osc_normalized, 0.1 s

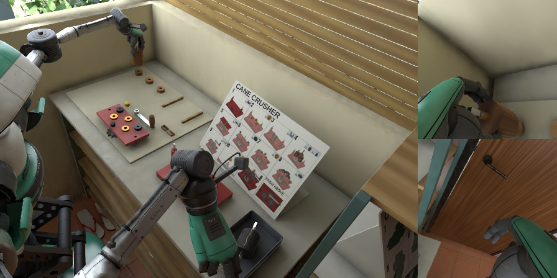R 513 -385 259, 0 0 -100, 20 -98 0, 68, tips 15 5 125, 24 88 126, 6 88 125, -10 40 66, -22 39 59. L 507 754 136, -1 0 -100, -58 -82 1, 48, tips 15 -15 124, 24 -79 125, 6 -79 125, -10 -41 57, -22 -41 52. Base. Camera 363 -618 846, 28 67 -68, 95 -31 9

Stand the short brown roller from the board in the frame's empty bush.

[0.000, 0.000, 0.000, 0.000, 0.000, 0.000, -0.41, 0.000, 0.000, 0.000, 0.000, 0.000, 0.000, 0.000, 0.000, 0.000, 0.000, 0.000, 0.000, 0.000, 0.000, 0.000, 0.000, -0.052, 0.011, 0.000, 0.000, -0.014, 0.29, 0.000, 0.000, 0.000, 0.000, 0.000, 0.000, 0.000, 0.000, 0.000, -0.002, -0.008, -0.003, 0.000, 0.000, 0.000, 0.000, 0.000, 0.000]
